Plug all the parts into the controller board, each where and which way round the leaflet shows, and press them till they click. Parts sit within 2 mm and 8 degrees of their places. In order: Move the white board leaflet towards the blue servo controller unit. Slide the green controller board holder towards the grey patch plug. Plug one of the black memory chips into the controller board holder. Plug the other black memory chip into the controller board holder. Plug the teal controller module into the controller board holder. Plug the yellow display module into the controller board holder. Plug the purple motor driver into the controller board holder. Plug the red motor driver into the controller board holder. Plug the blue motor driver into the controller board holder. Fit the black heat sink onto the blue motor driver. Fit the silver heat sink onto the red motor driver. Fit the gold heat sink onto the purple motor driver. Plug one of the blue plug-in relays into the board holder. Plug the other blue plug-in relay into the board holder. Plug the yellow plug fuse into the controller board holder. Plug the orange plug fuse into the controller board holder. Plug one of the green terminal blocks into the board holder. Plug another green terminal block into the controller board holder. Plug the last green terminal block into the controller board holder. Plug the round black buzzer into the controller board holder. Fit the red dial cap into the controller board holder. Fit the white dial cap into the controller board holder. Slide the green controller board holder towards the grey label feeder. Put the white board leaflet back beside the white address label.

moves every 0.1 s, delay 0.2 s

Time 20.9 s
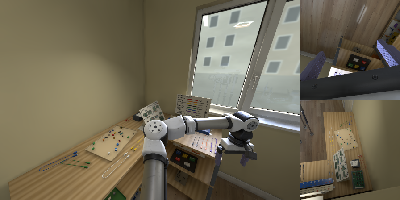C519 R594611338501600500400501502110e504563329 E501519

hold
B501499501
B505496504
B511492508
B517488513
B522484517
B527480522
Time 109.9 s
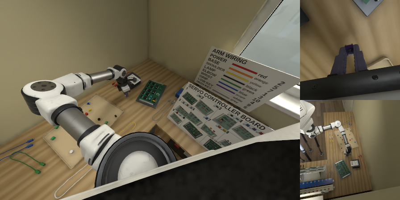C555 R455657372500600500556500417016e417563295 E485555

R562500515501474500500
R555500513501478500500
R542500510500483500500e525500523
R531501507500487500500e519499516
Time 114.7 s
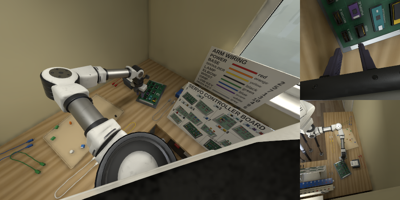C555 R473657366500600501582500442036e422559301 E485555

R442500455500516500500
R441500455499516500500
R441500455499516500500
R441500456499516500500
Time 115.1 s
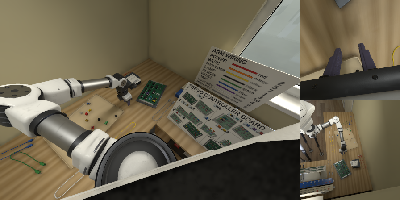C555 R452657350501600501568501427036e413556284 E485555

R442500456500516500500
R442500456500516501500
R442500456500515501500
R443500457499515500500
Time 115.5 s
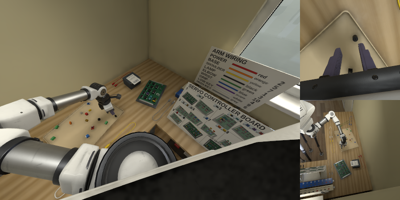C555 R425657330500600501548501412036e406552254 E485555

R448501461499514500500
R456501468500512501500
R468504476500509501500
R479508484500506500500
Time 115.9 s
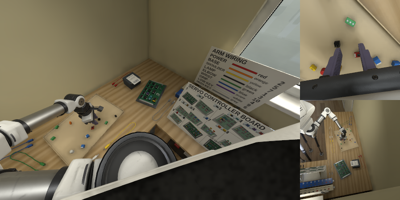C555 R403657314500600501530501405036e407552236 E485555

R489513492500503500500
R495516497
R499516500
R500513500
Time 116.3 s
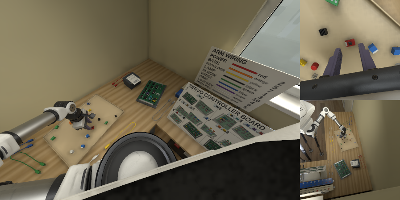C555 R397661310500600501525501403036e406555233 E485555

R500507500
R501503500
hold
hold
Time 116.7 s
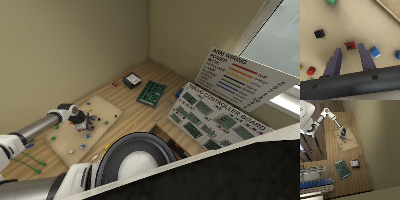C555 R397665310500600501525501403036e406557234 E485555

hold
R500505500499501500500
R500510500
R501511501
R500507500
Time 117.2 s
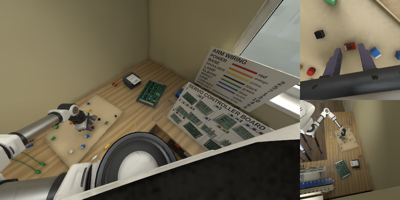C555 R397666310500600500524500403036e405558235 E485555

R500503500
hold
R500501500
R500501500500500500464
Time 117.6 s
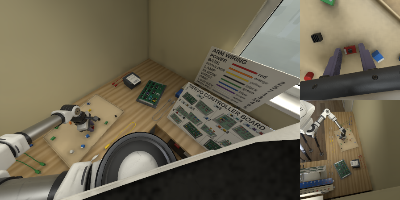C555 R398669310500600500524500403036e405560235 E485555

R500500500
hold
hold
hold
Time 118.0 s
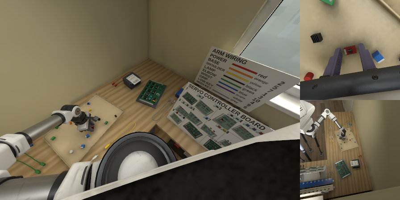C555 R398669310500600500524500403023e405560235 E485555

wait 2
R500498500
R499495500
R499491500
R500488499
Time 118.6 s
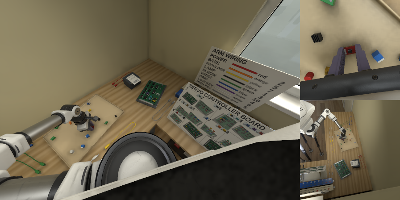C555 R398668310500600500524500403023e405559235 E485555

R500489500
R500492500
hold
hold
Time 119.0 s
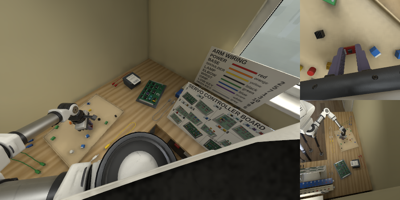C555 R397664310499600500524500403023e406556234 E485555

hold
R504496503500497500500
R509491506500493500500
R517486512500487500500
R525485517500480500500
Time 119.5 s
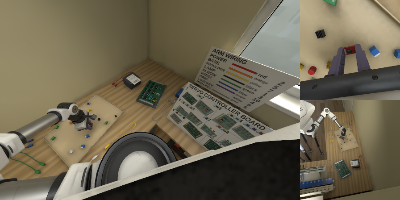C555 R399663310500600500527500404023e406555235 E485555

R535489524500473500500
R542494529500467500500
R547498533500463500500
R549499534500461500500
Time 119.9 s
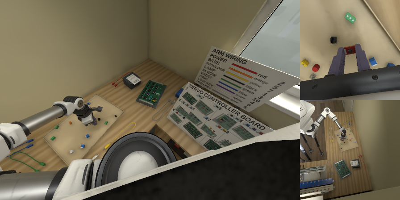C555 R408658317499600500550500413023e406551240 E485555

R550500535500460500500
R550500534500460500500
R550500534500460500500
R550500535500460500500
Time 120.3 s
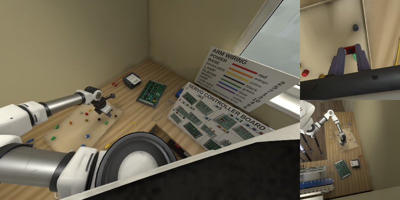C555 R430658332500600500590500457023e407551262 E485555

R550500535501460500500
R550500535501460500500
R550500534501460500500
R550500535500460500500
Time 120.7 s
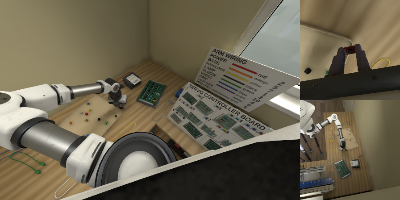C555 R451658346500600500599500511023e413552282 E485555

R549500535500460500500
R548500534500461500500
R544500530501465500500
R539500526501469500500
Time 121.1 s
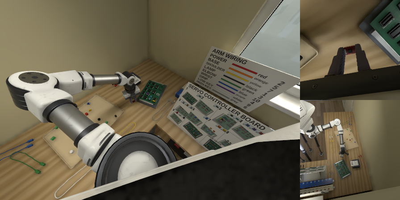C555 R471658360500600500578500562023e423555301 E485555

R530500520500476500500
R521501515500483500500
R511503509500491500500
R504505504501496500500
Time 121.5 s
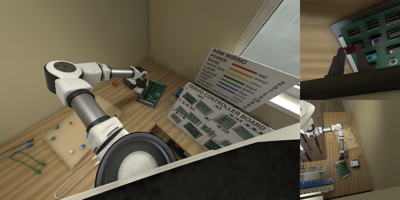C555 R486658370500600500548500588023e432557312 E485555

R501506500
R500505500
R500503500500500500500
hold
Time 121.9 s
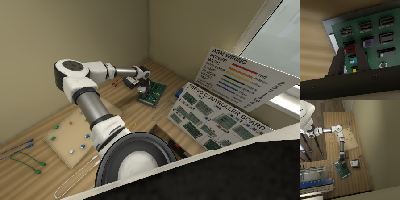C555 R488660372500600501543499590023e433558313 E485555

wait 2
R501501500500499500500
R501503500499499500500
R501505500
R500505500
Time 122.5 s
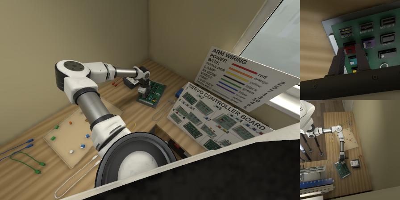C555 R488660372500600501542499591023e434559313 E485555

R500505500
R500504500
R500505500
R500505500
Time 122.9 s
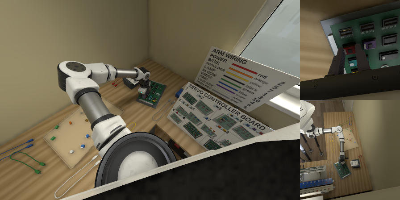C555 R488662372500600500542500591023e434560314 E485555

R500505500
R500504500
R500505500
hold
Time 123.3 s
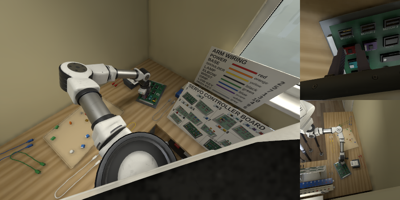C555 R488664372500600500542500591023e434561314 E485555

hold
R500502500
R500499500
hold
R500498500
hold
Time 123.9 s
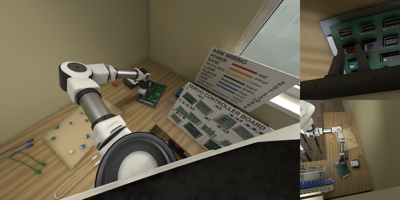C555 R488663372500600500542500591023e434560314 E485555

hold
R500498500500500500514
R500498500500500500507
hold
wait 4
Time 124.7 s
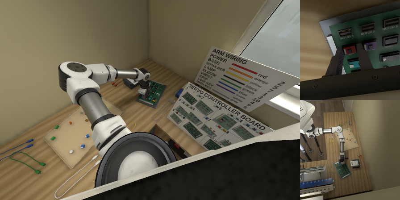C555 R488663372500600500542500591030e434560314 E485555

hold
R500496500
R498492499500502500500
R491487499500506500500
R482485498500512500500
R471488497500519500500
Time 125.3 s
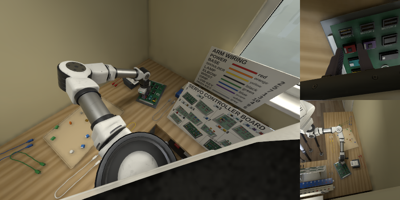C555 R488661371500600500543500590030e433558313 E485555

R462494496500526500500
R453498495500533500500
R447499494500537499500
R443500493500540499500
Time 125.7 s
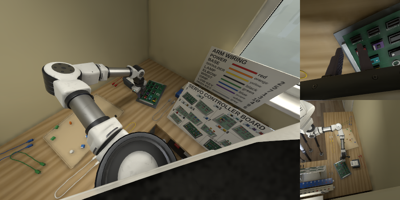C555 R475657370500600500568500573030e425557304 E485555

R442500494500540500500
R442501494500540500500
R443501494500541500500
R443501494500541500500
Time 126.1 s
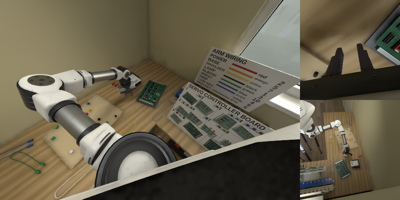C555 R455657368501600500594499534030e418559295 E485555

R442500494500541500500
R442500494500540500500
R442500494501540500500
R442500494501541501500
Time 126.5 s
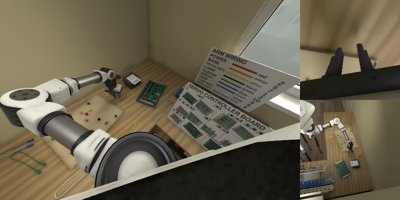C555 R431657366501600500597499477030e412562285 E485555

R442500493500541501500
R443500494500541500500
R443500494500540500500
R444501494501539500500
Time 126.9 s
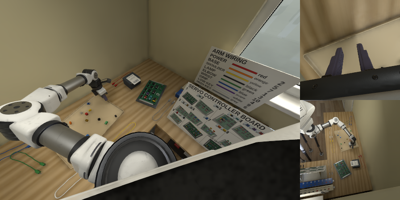C555 R407657363500600500570500429030e408567278 E485555

R448500495500536501500
R457500496500531501500
R467502497500524501500
R478507498500516500500
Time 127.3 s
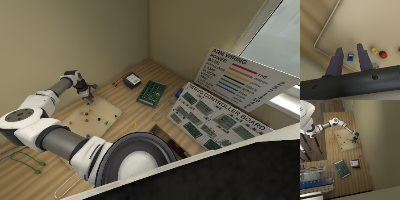C555 R382657360500600500518500402030e408574277 E485555

R487511499500510500500
R495515500
R498515500
R500513500
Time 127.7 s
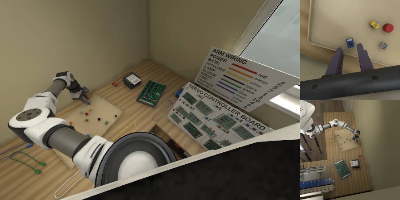C555 R374660359501600500497500400030e408578279 E485555

R500510500
hold
hold
R500500500
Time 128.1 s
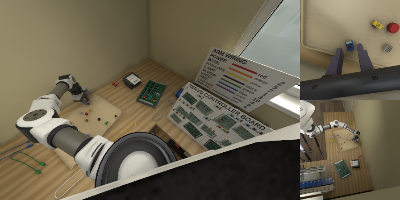C555 R374665359501600500497500400030e409580280 E485555

hold
R500501500
R500505500
R500510500
R500511500
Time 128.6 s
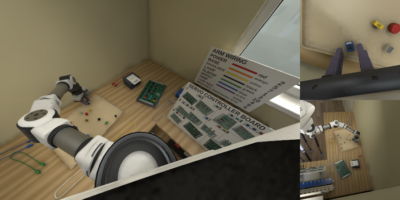C555 R374666359500600500497501400030e409581280 E485555

R500508500501500501500
hold
hold
hold
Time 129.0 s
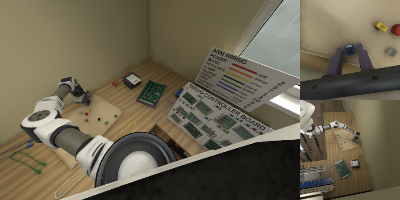C555 R374669359500600501497501400030e409582280 E485555

R500500500500500500470
hold
hold
hold
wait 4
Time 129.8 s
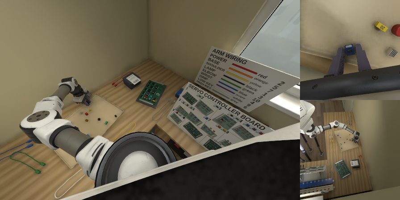C555 R374669359499600501497501400016e409582280 E485555

R500499500
R500497500
R500493500
R500489500
R500489500
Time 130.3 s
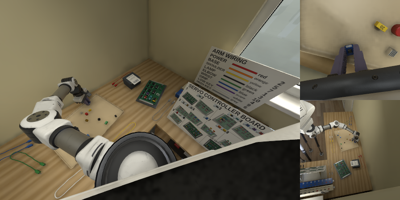C555 R374668359499600501497501400016e409582279 E485555

R500491501
R500494501
hold
hold
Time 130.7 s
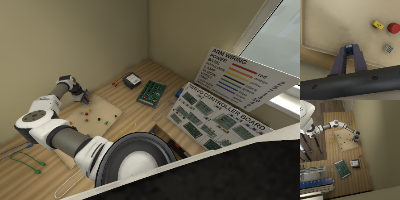C555 R374664359499600501497501400016e408580279 E485555

hold
R505496497499503500500
R513491494499505500500
R526486489500510499500
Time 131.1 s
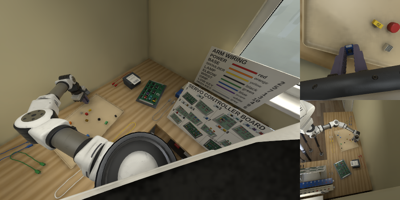C555 R374664360499600501497501400016e408579279 E485555

R538485485500515499500
R551489482500520499500
R561494482500524499500
R567499484500526499500
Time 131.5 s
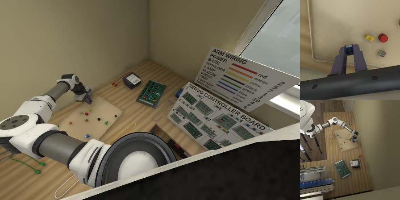C555 R389658354499600501476501403016e405572269 E485555

R568499488499528499500
R567500493499528499500
R565500497500528499500
R564501502500528499500
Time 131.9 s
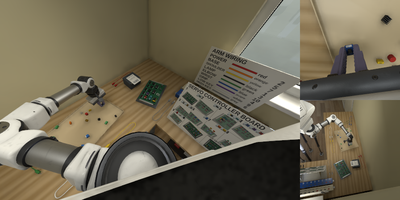C555 R412657349500600501446501416016e404568264 E485555

R563500506500528500500
R561500511500528500500
R560500516500527500500
R558500521500527499500
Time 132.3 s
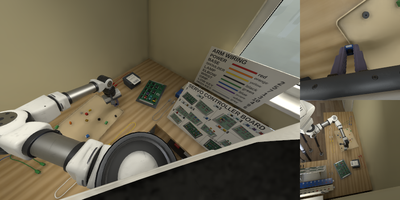C555 R441657351500600501415500447016e407566273 E485555

R557500526500528500500
R555500531500528500500
R555500535500527500500
R553500540501527500500
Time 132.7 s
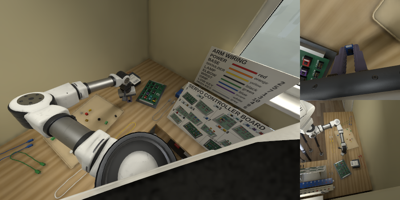C555 R462658359500600500402500479016e412567287 E485555

R552500543501527500500
R548500545501526500500
R542500544500523500500
R532500537501518500500
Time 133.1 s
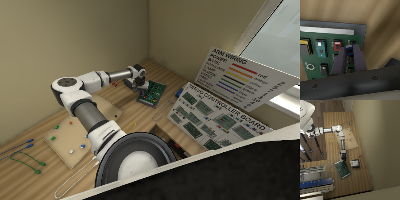C555 R486658378500600500402500522016e430572312 E485555

R523501529501513500500
R513502517501508500500
R506505508
R501506503
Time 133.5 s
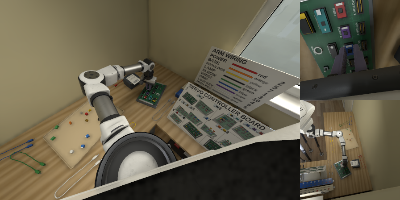C555 R496658389500600500409500540016e440574321 E485555

R500505501500500500500
R500503500
hold
hold
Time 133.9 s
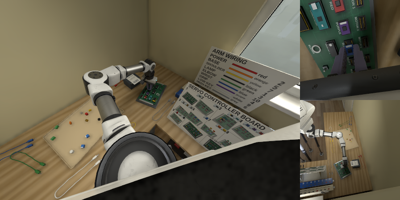C555 R497660391500600500409500542016e443576322 E485555

hold
R500501500
R500503500
R500505500
R500505500
R500505500
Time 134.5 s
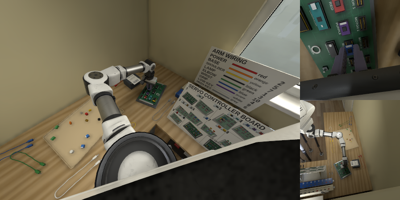C555 R497661391500600500409500542016e443577322 E485555

R500505500
R500505500
R500505500
R500505500
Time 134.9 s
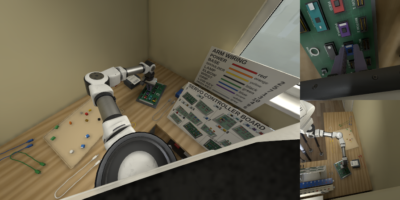C555 R497663391500600500409500542016e443578323 E485555

R500505500
hold
hold
R500502500
